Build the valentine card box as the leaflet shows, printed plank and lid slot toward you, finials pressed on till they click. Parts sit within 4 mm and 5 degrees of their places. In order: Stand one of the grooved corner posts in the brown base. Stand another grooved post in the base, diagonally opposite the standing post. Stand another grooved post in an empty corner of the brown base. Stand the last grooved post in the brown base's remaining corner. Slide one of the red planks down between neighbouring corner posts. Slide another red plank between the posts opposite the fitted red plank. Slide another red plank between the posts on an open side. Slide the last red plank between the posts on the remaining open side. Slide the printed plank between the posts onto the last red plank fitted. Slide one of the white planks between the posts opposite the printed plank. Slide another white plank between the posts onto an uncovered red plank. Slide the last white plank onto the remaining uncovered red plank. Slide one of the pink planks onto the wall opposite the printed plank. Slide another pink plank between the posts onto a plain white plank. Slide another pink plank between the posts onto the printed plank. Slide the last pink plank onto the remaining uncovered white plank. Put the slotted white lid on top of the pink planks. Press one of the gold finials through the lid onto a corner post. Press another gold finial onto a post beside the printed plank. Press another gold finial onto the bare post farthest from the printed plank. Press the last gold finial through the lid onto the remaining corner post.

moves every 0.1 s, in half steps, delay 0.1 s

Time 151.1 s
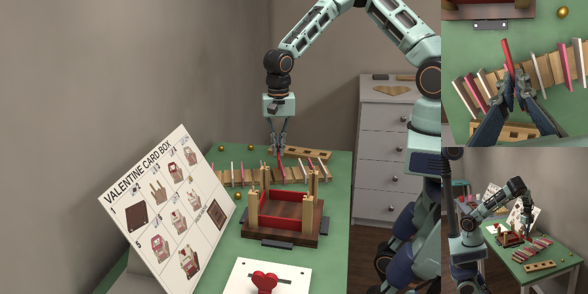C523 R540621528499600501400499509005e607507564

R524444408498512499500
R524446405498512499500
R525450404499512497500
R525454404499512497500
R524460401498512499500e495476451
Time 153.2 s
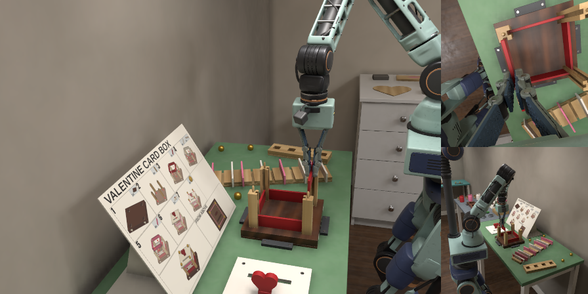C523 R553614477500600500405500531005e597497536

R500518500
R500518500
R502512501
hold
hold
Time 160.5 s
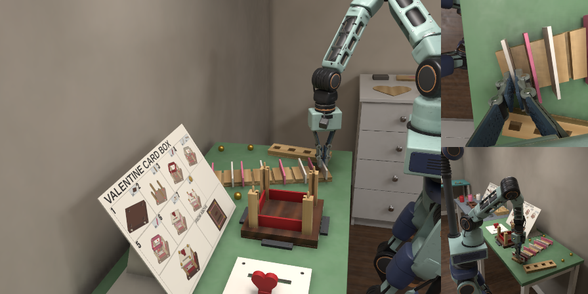C523 R578640547500600500400500500005e632504574

R487420458500506500500
R477432434498508499500
R471440421498510499500
R469444416498512499500
R470448414498512499500e474482465
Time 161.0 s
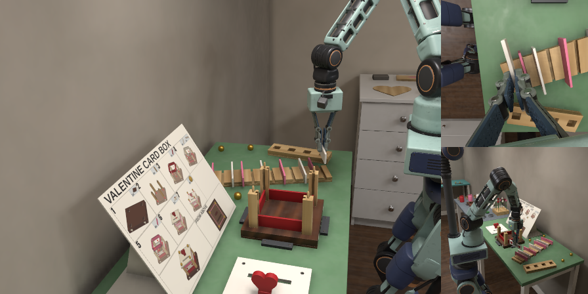C523 R572620532500600501400500507005e632493561

R470452414498510499500e472486468
R470454412498510499500e468486463
R468456411497512501500e465486460
R469460409497512501500e461488459
R468464411498512499500e457492457
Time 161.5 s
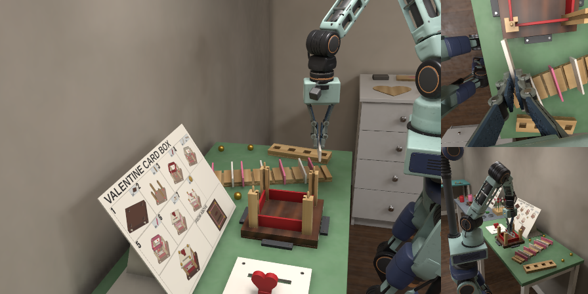C523 R564607508500600500402500518005e623489550

R467470408500510500500e452498455
R466476405500510500500e448502454
R468492406499512502500e439508454
R469510413499510502500
R477532439497506501500
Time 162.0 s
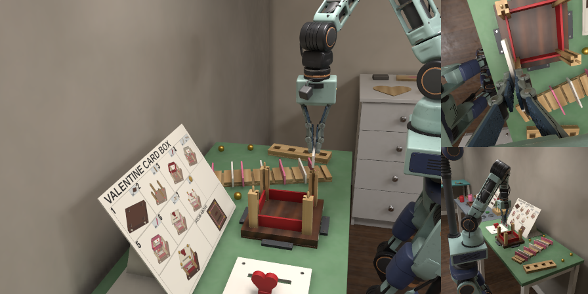C523 R555602483500600501404500528005e607491537

R490544469497504501500
R499538490
R501524498
R500512500
hold
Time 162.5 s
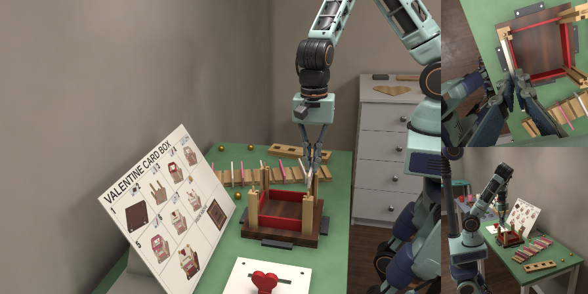C523 R553610477500600500405500530005e600494535

hold
hold
hold
R499510502
R499520502
R500522500
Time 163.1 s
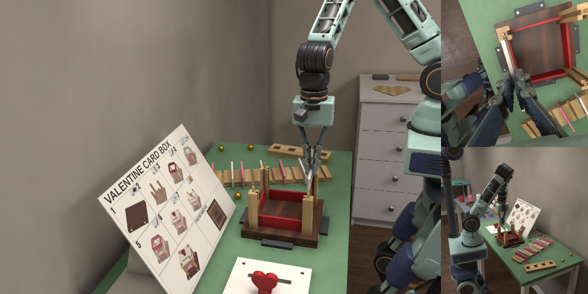C523 R553613477500600500405500530005e599495535

R502518501
R502518501
R500518500
R500512500
hold
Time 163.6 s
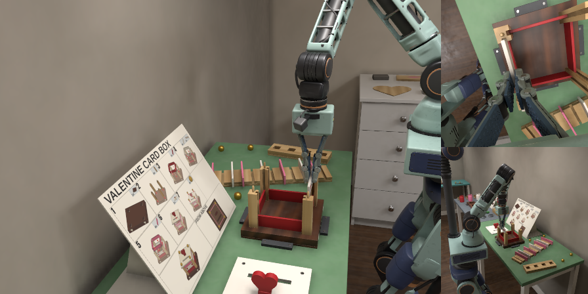C523 R553617477500600500405500530005e596496534

hold
hold
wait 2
R500518500
R500540500
R498558499
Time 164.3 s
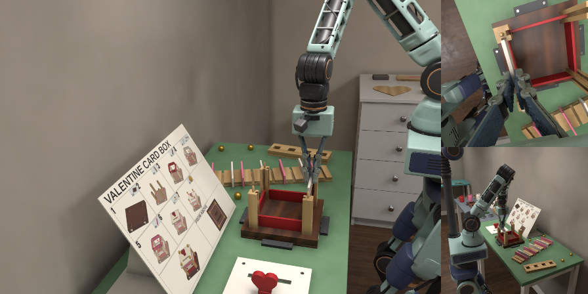C523 R553620477500600500405500530005e594498533

R500566500e459532491
R503554499e467528493
R502534501
R500514500502500501500
hold
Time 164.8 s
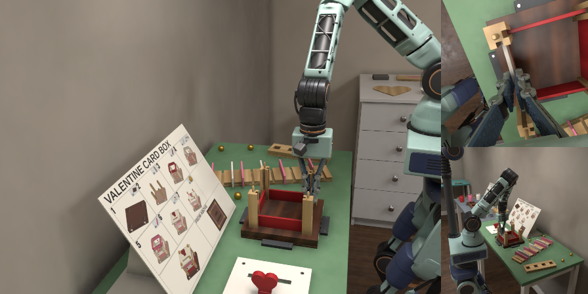C523 R553633477500600500405500530005e587503532

hold
R502504501501500498512
hold
R500504500
hold
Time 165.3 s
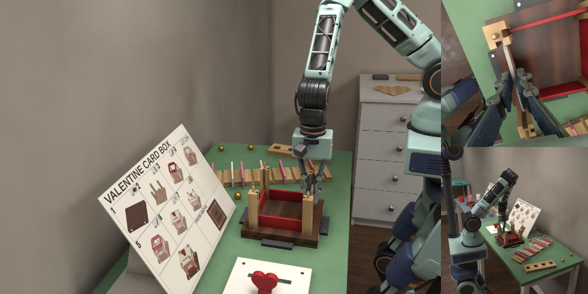C523 R553633477500600500405500530018e586504531

hold
hold
hold
R500482500
R499460502
R496434511
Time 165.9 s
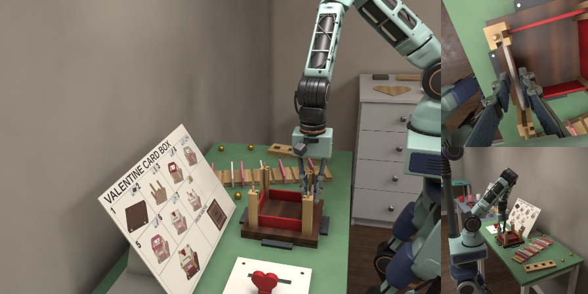C523 R553629477500600500405500530018e589502532

R491422525500498500500
R479434553500494500500
R470458577498490499500e536496557
R464480592498488499500e525510562
R463496598500488500500e518516558
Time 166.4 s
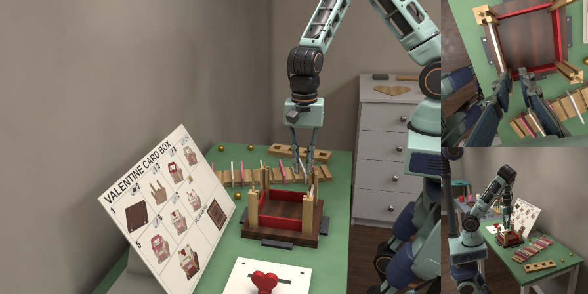C523 R547615493500600500403500524018e601497544

R465506595501488498500
R463512594503488499500
R462520596502488501500
R465524595502488501500
R466528593500490500500
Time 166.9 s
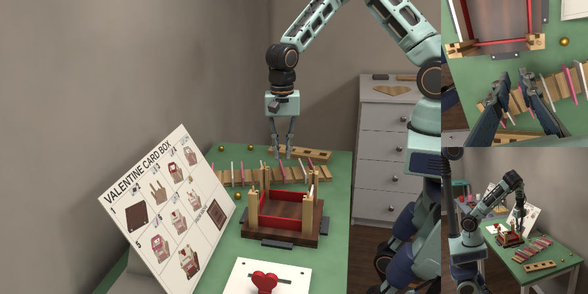C523 R537619519500600500401500513018e602504557

R466532589502490501500
R466540589502488501500
R468544585501488503500e493550544
R474550575501490503500
R477552561502492501500
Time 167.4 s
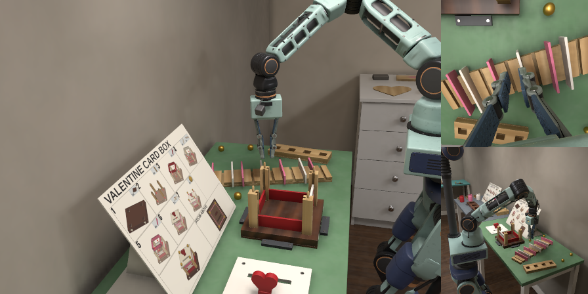C523 R529630542500600500400500502018e600517569

R486544538502494501500
R493532517
R498516503
hold
hold
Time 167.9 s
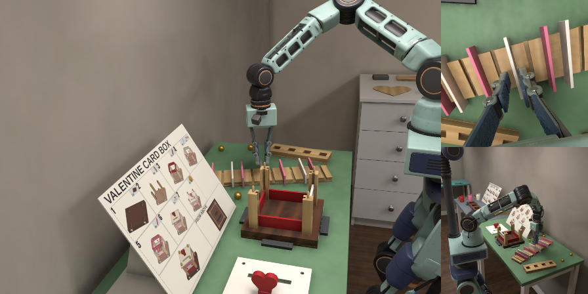C523 R527637547500600500400500500018e598522571

hold
hold
R500512500
R501526498
R501534498
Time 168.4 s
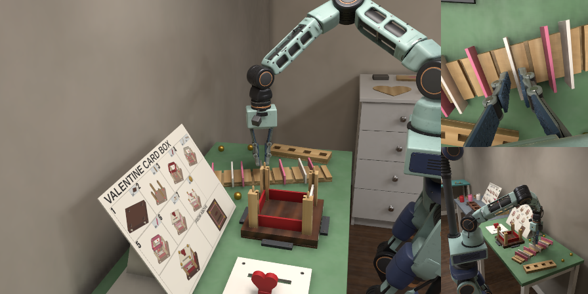C523 R527639547500600500400500500018e597523571

R499536497
R500528500
R500518500
hold
R500502500
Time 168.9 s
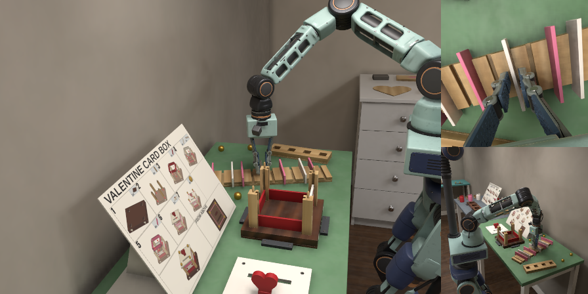C523 R527646547500600500400500500018e595526571

hold
R500500500500500500482
hold
hold
hold
hold
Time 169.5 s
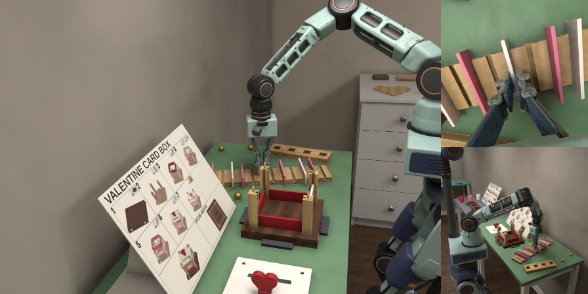C523 R527646547500600500400500500005e595526571

hold
hold
hold
R500482500
R499460497500502500500
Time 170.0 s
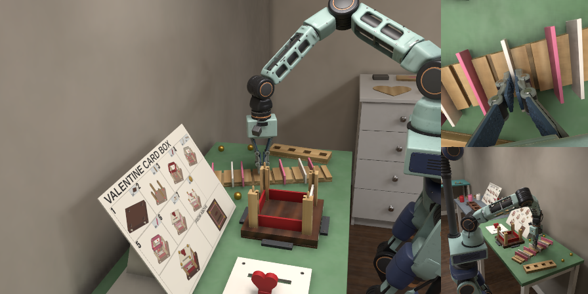C523 R527645547500600500400500500005e595525571

R498430487498504499500e519468495
R498412476498506499500e521460487
R495408460501508498500e515454474
R493414443501510498500
R490420432500512500500
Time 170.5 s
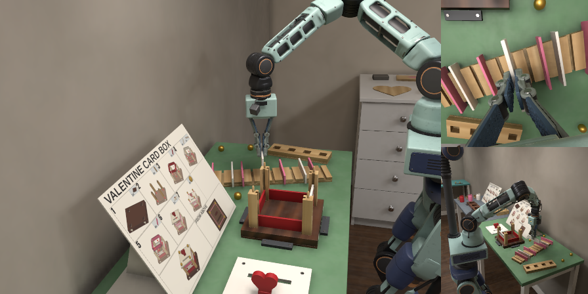C523 R526622538500600500400500506005e599514565

R491426426498512499500
R492430422498512499500
R489438418500512500500
R489444413500512500500e483482456
R489450409500512500500
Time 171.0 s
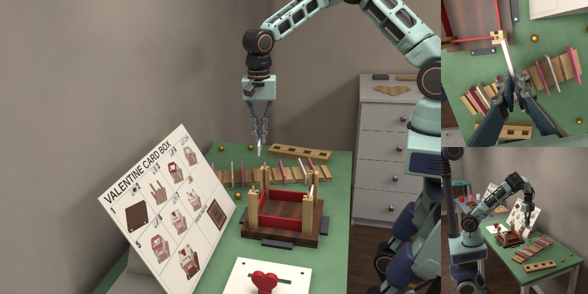C523 R523604516500600500402500518005e597505553

R489460406498510499500
R489472402498510499500
R489502406500512500500
R490530416500512500500
R493548443500508500500
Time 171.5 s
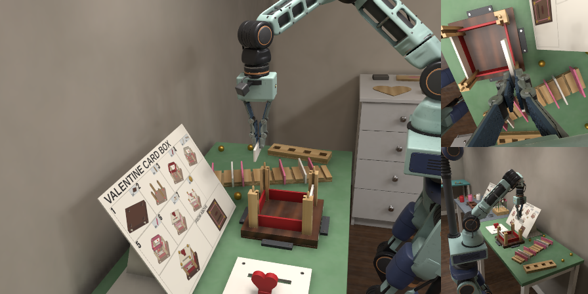C523 R520601491501600501404500528005e588505539

R496552470499504502500e473524491
R500542491
R501528498
R500512500
hold
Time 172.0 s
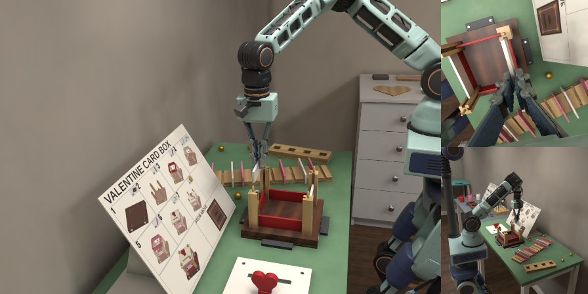C523 R520610487500600500405500530005e584509538

hold
R502508501
R502518501499502497500
R500522500
R500520500
R500518500
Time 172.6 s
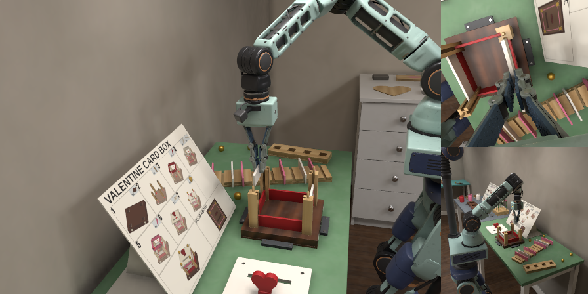C523 R520614487501600500405501531005e582511538

R500518500
hold
hold
R501500498
hold
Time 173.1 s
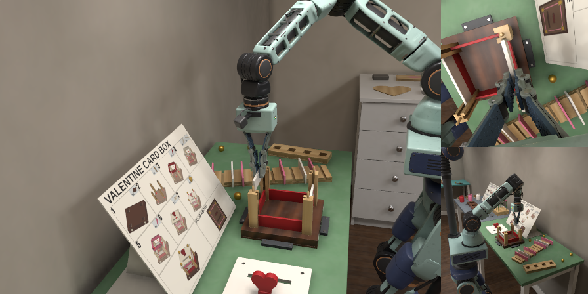C523 R520617487501600500405501531005e582512538

hold
hold
R500518500
R500540500
R500560500
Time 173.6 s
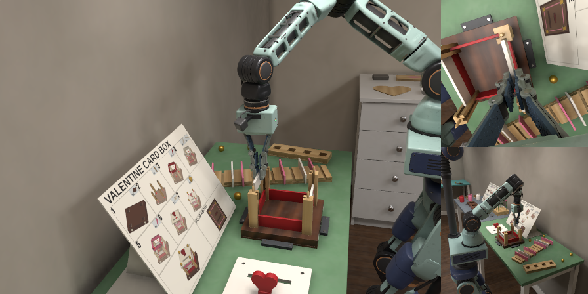C523 R520621487501600500405501531005e580514538

R502566501
R502554501
R500532500e488518505
R500514500
hold
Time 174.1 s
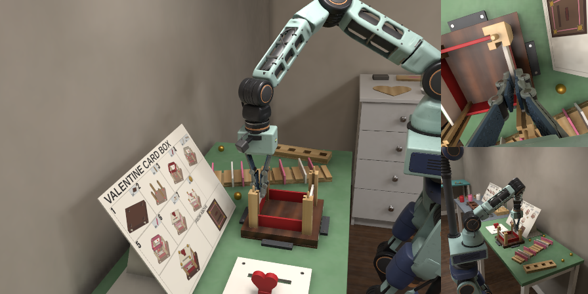C523 R520633487501600500405501531005e576519538

hold
hold
R500502500500500500512
hold
hold
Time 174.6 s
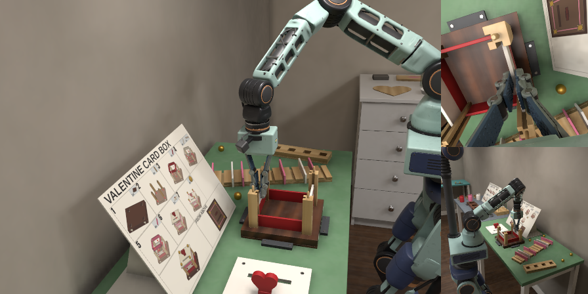C523 R520633487501600500405501531017e576519538

hold
hold
hold
R500480500
R499458502
R496432511500498500500
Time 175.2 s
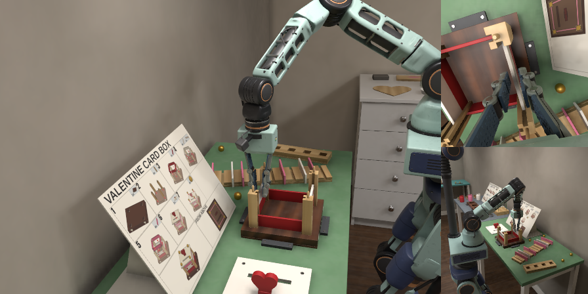C523 R520629487501600500405501531018e577517538

R491416525500494500500
R482426552500492500500
R474450579500488500500
R469476595501486498500e516512548
R468494601500486500500
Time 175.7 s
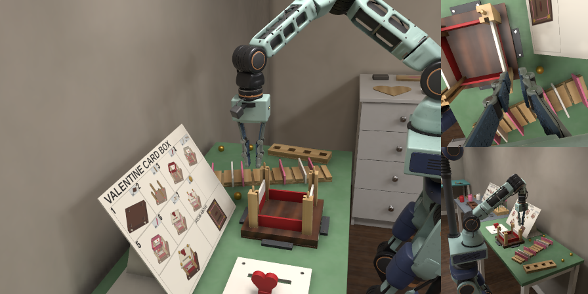C523 R515613503500600500402500522018e585513546

R469510600500488500500
R469518600500488500500
R467528599500488500500
R468536597502488501500
R472546590502486501500
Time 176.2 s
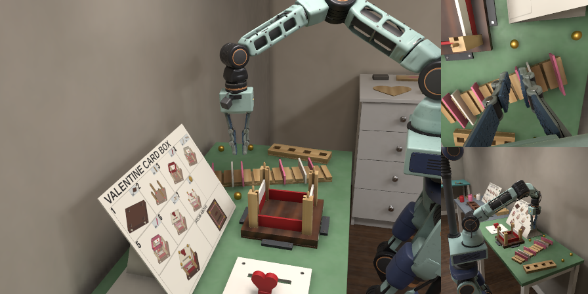C523 R506618530501600499401501511018e585521557

R474554582502486501500
R478564568502488501500e487554527
R484568548502490501500
R490558529
R496538511501498503500
